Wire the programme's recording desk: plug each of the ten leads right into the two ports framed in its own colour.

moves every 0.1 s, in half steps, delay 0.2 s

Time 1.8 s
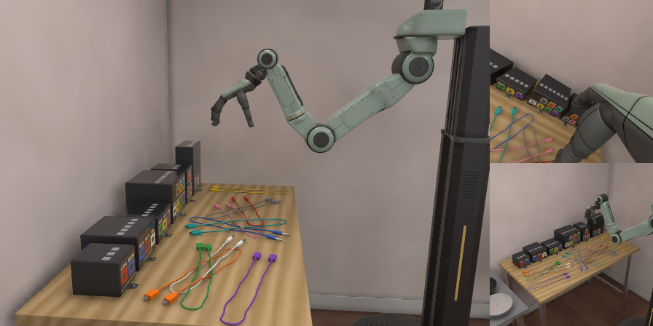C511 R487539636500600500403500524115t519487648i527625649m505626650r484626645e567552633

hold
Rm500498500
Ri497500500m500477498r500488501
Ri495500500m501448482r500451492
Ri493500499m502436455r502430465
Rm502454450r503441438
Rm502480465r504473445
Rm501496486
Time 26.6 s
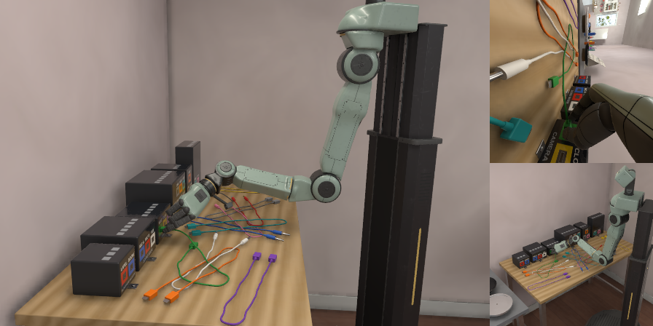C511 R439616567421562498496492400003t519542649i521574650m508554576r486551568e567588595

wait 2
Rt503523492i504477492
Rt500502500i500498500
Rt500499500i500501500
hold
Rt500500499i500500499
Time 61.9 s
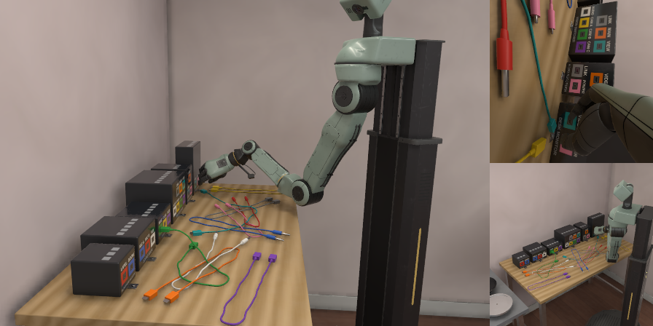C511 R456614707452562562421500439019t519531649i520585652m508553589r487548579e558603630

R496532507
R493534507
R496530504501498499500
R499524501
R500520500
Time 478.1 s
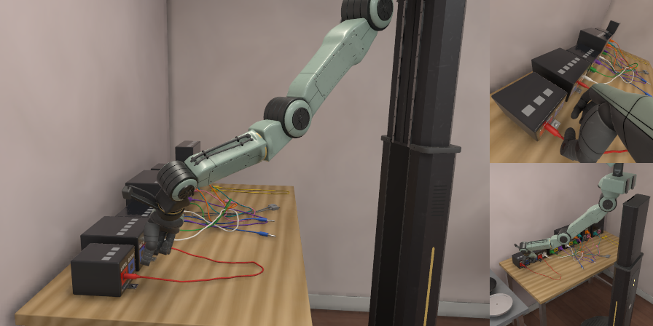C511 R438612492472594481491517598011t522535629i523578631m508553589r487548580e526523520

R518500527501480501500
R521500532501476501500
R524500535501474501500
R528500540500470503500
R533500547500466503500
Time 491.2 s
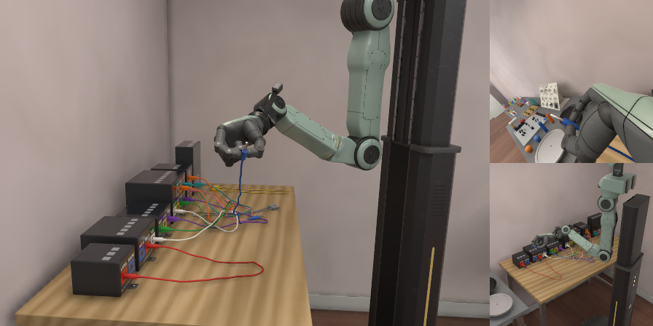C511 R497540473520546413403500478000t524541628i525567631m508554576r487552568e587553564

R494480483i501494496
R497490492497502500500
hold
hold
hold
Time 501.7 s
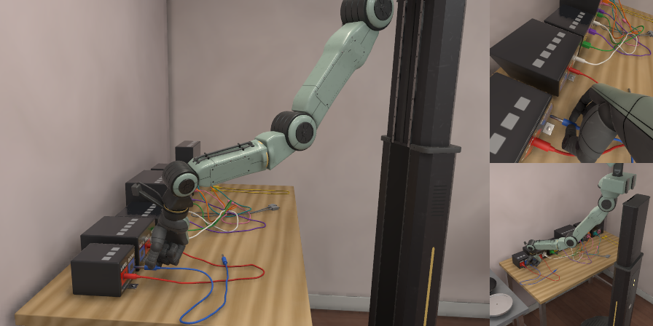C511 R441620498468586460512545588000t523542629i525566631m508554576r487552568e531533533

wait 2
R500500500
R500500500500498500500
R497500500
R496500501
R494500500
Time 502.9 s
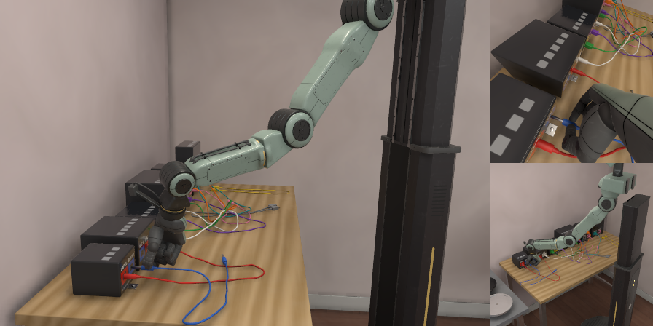C511 R439620498468586460511545589000t523542628i525567631m508554576r487552568e529531532

hold
hold
hold
hold
hold
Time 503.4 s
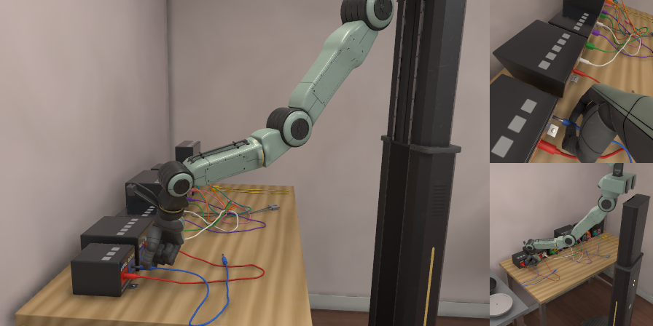C511 R438620498468586460511545589000t523542628i525567631m508554576r487552568e528531532

hold
hold
hold
hold
hold
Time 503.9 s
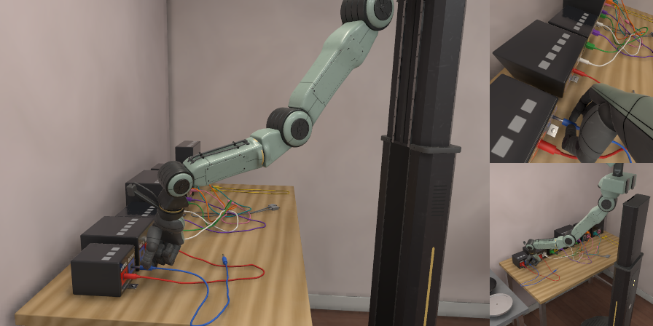C511 R438620498468586460511545589000t523542628i525567631m508554576r487552568e528531532

hold
hold
hold
hold
hold
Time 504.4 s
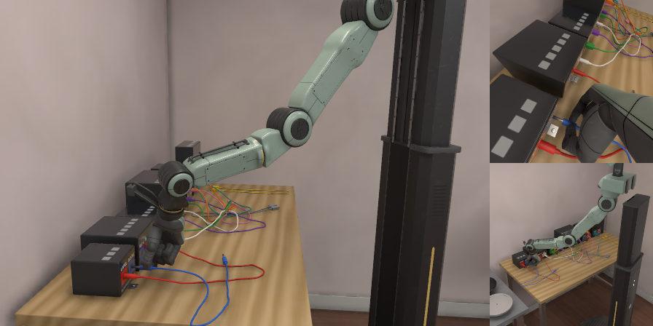C511 R438620498468586460511545589000t523542628i525567631m508554576r487552568e528531532

R492500500t502507497i502493496
R484500501500498500500t502509496i502491495
R482498501
R480498503t502511495i502488494
R479498501t502513494i502486493
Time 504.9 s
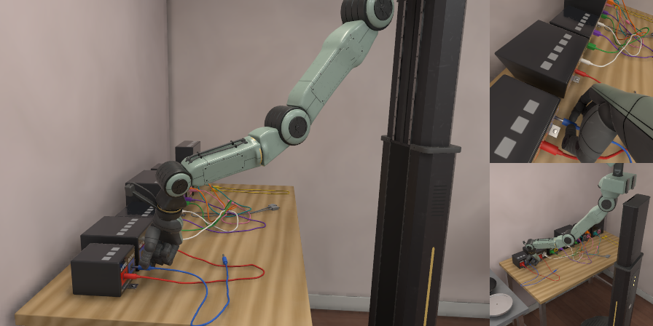C511 R437620498469586460511545589000t523542628i525566631m508554576r487552568e526529531

R480500500t503516493i502485491
R477498500t504518491i501482488
R475498500t506519490i501480486
R475500500t507521488i503479485
R475498500t506521489i504480486
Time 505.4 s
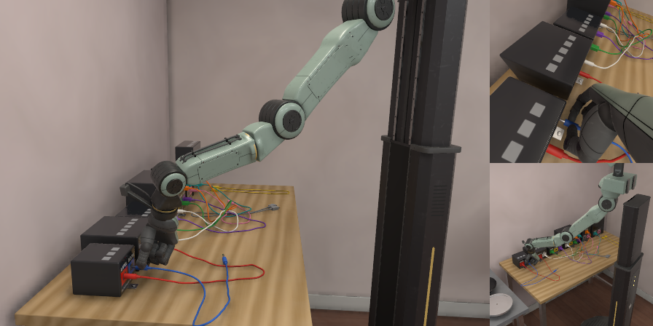C511 R434620499469586460511545589000t520542628i526566631m508554576r487552568e522525530

R475498500
hold
hold
R490498501
R494498500
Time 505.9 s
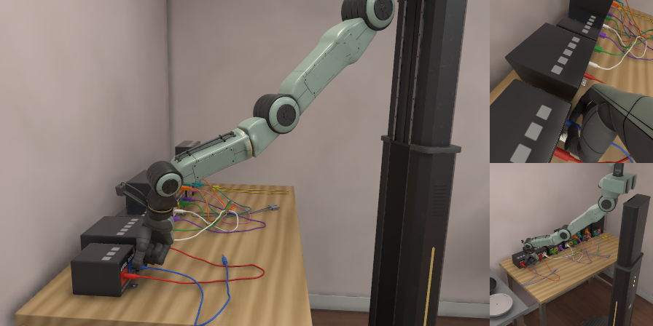C511 R431620499469586460511545589000t518543628i525566631m508554576r487552568e519522529

R500498500
R503498500
R504500499
R504500499
Rt505517491i504483489
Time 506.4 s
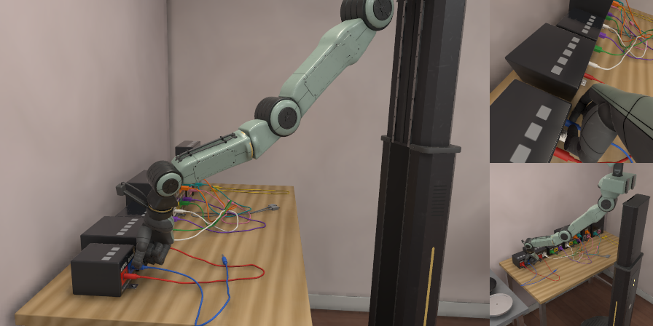C511 R431620499468586460511545589000t519543628i525566631m508554576r487552568e520524530

Rt504513494i503486492m500501499r499501499
Rt504515493i503485491
R503500500t504514493i503486491r500500499
R503500500t502511495i502489494
Rt500504498i500496498
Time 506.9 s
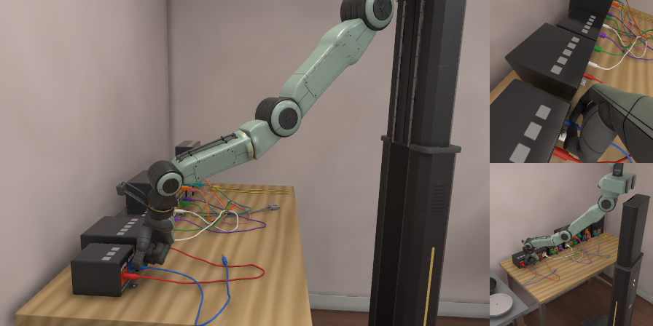C511 R431620499469586460510545589000t520542628i525566631m508555575r486553567e520524530

Rt500499500i499500500r500500501
Ri500501500
Rt500499500
Rt500499500i500501500
Rt500497500i500503500
Rt500493501i499509499m500499504r500498503
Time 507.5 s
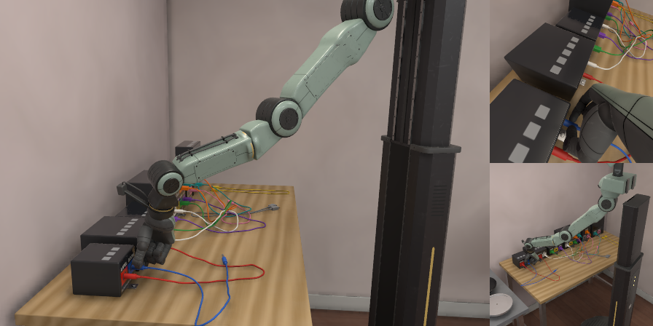C511 R432620499469586460510545589002t520540629i524568632m508555575r486552567e521524530

Rt501491501i498512499m500497509r500497507
Rt502495500i499507499m500498510r500497508
Rt502500500i500502500m500499509r500498508
Rt501503500m500500506
R500500500t500502500i500499500r500500503
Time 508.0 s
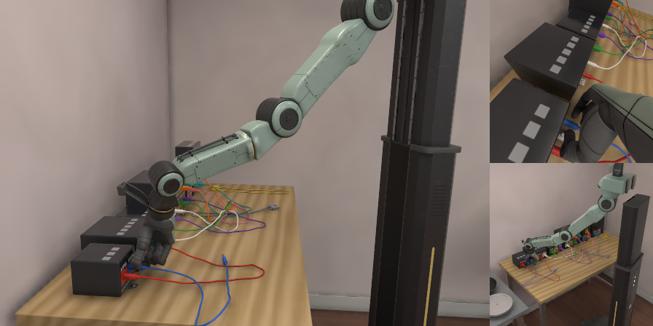C511 R432620499469586460510545589014t522532629i523579631m508552584r486549575e521524530

R508502497500502506500r500500502
R518504496501504513500m500501501
R523506494501504516500
R520504494500502514500
R514504497501502510500
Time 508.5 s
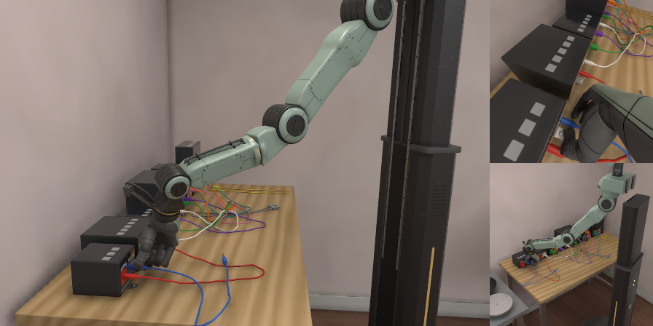C511 R434620498463584461509545589012t522535629i523578631m508552589r486548580e526528531

R507504499500502506500
R501502499
hold
hold
R501500501501500501500t500501500i500498500
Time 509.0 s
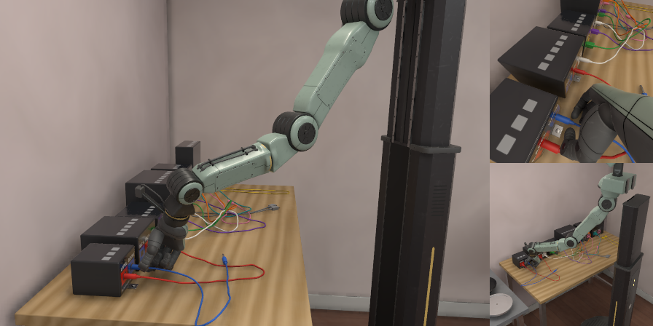C511 R436621497457582462508546589012t522535629i523578631m508553589r486548580e532533532

Rt500505500i501495500
R500500500500500500500
Ri501495500
Ri500495500
Ri500495500
Rt500501500i500495500
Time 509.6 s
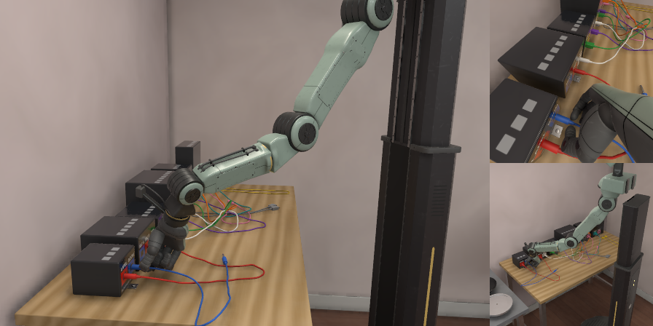C511 R436621497456582462507545589005t522539629i524573631m508553589r486548580e533534532

Rt500503500i501495500
Rt500505500i501495500
Rt500505500i500500499
Rt500500499i500499499
Rt500502498i500496498m500500499r500500499
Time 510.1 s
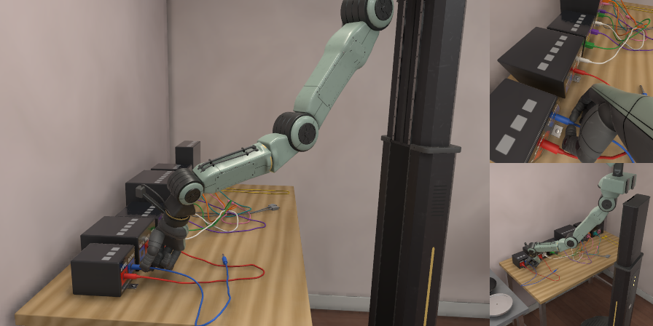C511 R436621497456582462508545589000t522542629i525566631m508553589r486548580e533534532

Rt501504497i501493497m500499496r500500496
Ri501494498
Rm500500496r500500496
Rm500500496r500500497
Rt500503499i500497499m500500496r500500497
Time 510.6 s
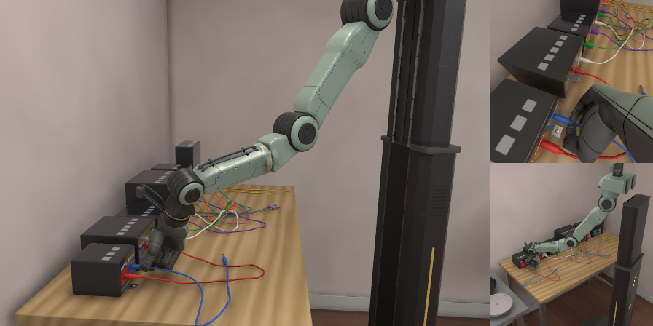C511 R436621497456582462508545589000t522543628i525565631m508552586r486548576e533534532

Rt500502499m500500496r500501497
hold
Rt501503499i501496498m500501500r500501499
Rt501506498i501494497m500501499r500501499
Rm500501498r500501498
R497498500m500500497r500501497
R494500500m500500497
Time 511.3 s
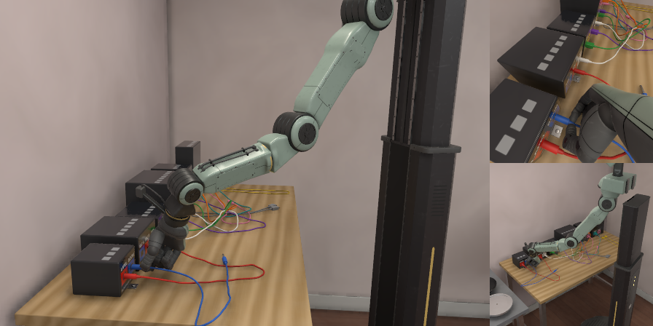C511 R436621497456582462508545589000t522543629i525565631m509553581r486550571e533534532

R489500500t501506497r500501498
R486500500t501507497i501492496m500501498
R480498500t502509496i502491495r500501499
R477498500i502490495
Rt502510495i502489494
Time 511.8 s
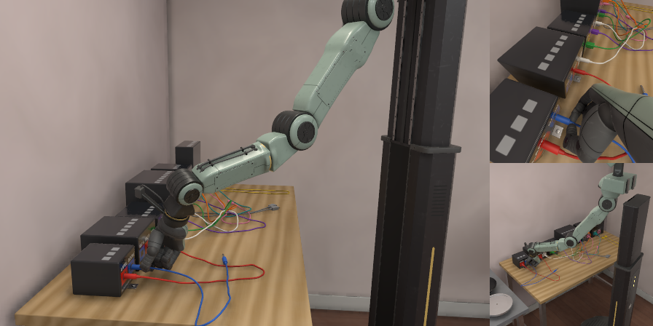C511 R436621498457582462508545589000t521544628i525565631m509554576r486551568e532533532

R482496499t502511495i502488494
R482496501
hold
R483494500
R487492499
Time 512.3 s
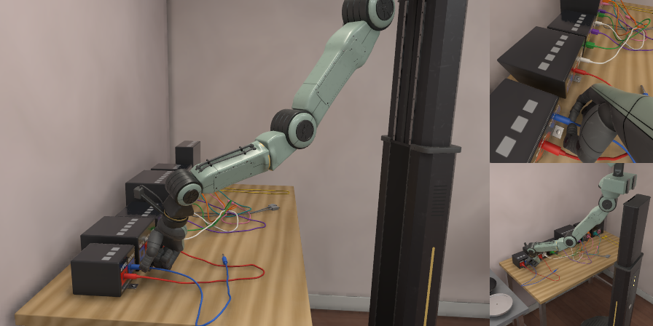C511 R436622498457582463508545589000t522544628i529564631m509554576r486552567e531532531

R492492497
R494494497
hold
hold
hold
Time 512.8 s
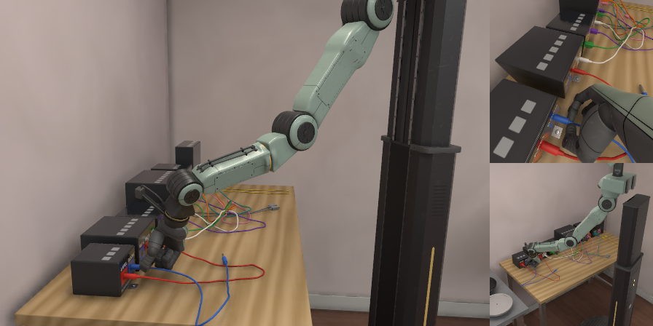C511 R436622498456582462509545589000t523544628i529564631m509554576r486552567e532533532

hold
hold
hold
hold
hold
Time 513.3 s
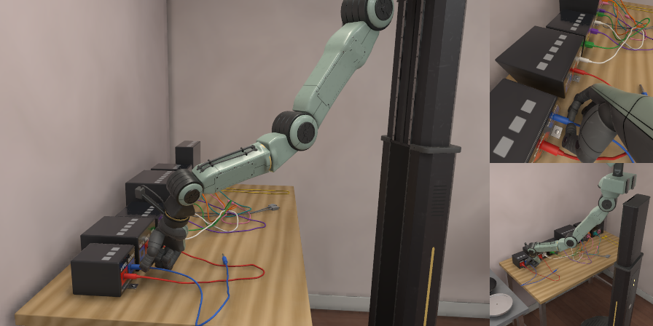C511 R436622498457582462508545589000t523544628i529564631m509554576r486552567e532533532

hold
hold
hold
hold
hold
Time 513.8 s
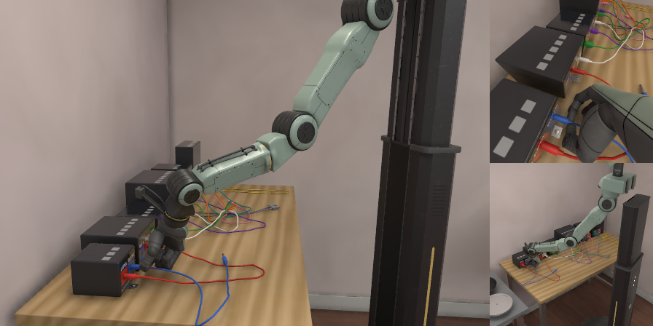C511 R436622498457582462508545589000t523544628i530564631m509554576r486552567e532533532

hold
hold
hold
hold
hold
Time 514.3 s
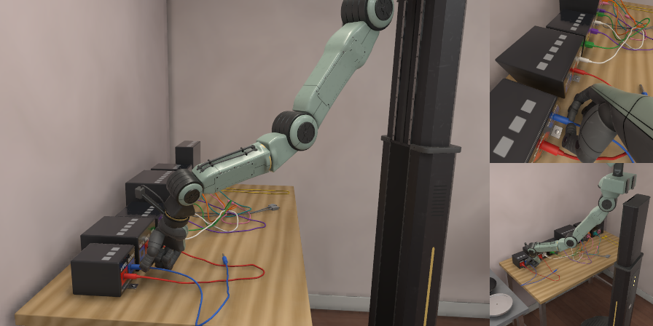C511 R436622498457582462508545589000t523544628i530564631m509554576r486552567e532533532

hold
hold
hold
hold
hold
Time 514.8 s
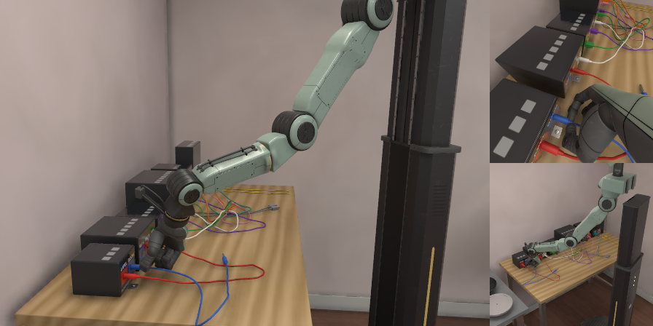C511 R436622498457582462508545589000t523544628i530564631m509554576r486552567e532533532

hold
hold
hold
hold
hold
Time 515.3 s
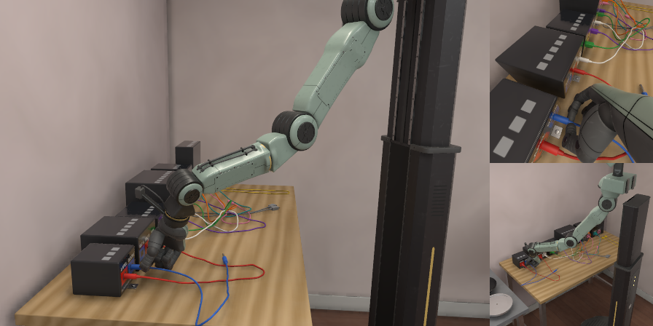C511 R436622498457582462508545589000t523544628i530564631m509554576r486552567e532533532

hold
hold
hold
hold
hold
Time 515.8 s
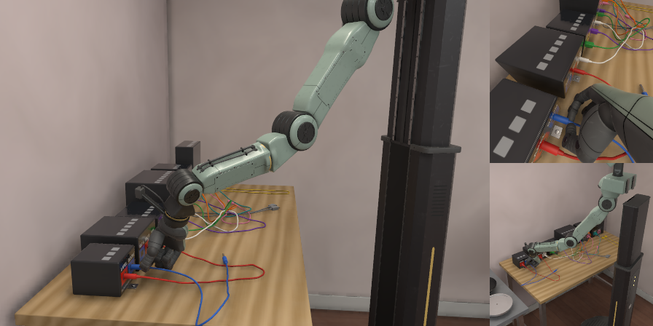C511 R436622498457582462508545589000t523544628i530564631m509554576r486552567e532533532

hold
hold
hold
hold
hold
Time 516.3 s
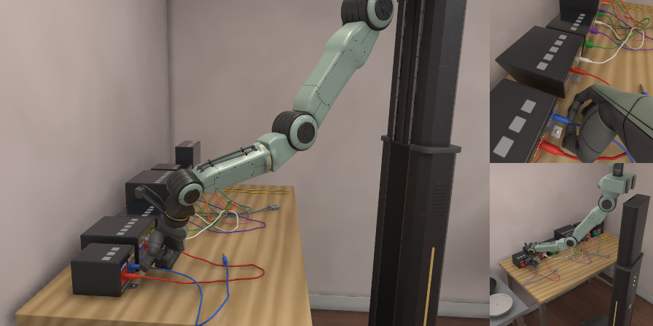C511 R436622498457582462508545589000t523544628i530564631m509554576r486552567e532533532

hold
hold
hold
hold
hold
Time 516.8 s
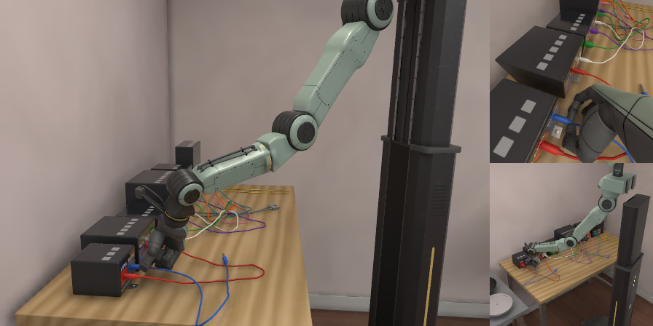C511 R436622498457582462508545589000t523544628i530564631m509554576r486552567e532533532

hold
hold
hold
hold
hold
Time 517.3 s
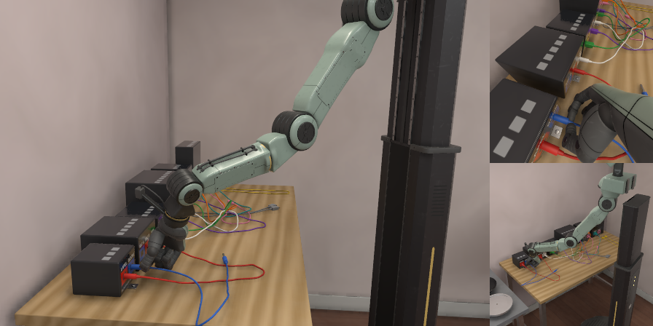C511 R436622498457582462508545589000t523544628i530564631m509554576r486552567e532533532

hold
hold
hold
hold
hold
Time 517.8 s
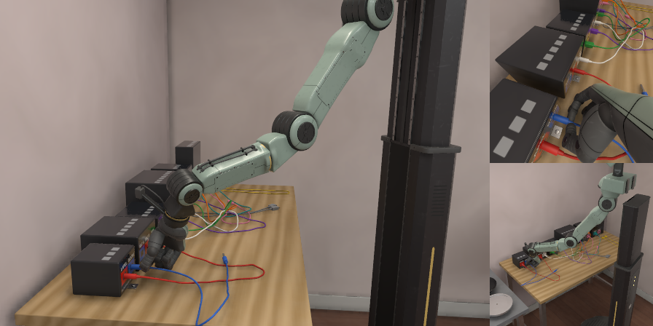C511 R436622498457582462508545589000t523544628i530564631m509554576r486552567e532533532

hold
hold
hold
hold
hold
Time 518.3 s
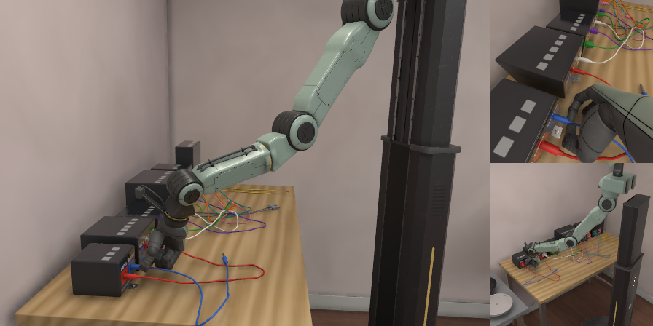C511 R436622498457582462508545589000t523544628i530564631m509554576r486552567e532533532

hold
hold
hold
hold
Ri498489493
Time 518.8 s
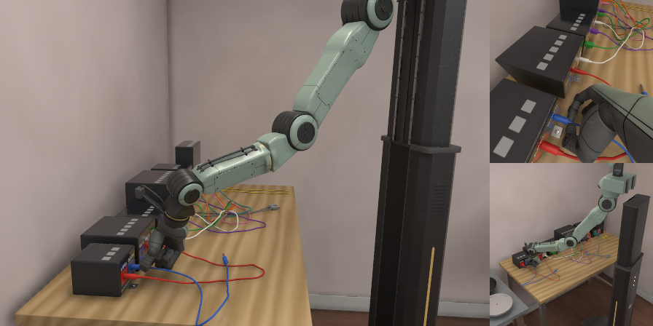C511 R436622498457582462508545589000t523544628i530564631m509554576r486552567e532533532

Rt500509496i497491494m500499502r500499501
Rt500501499i496502498m499499506r500498506
Rt499493501i496511499m500497510r500497508
Rt500491502i498513500m500499506r500499507
Rt500491501i498512501r500499507
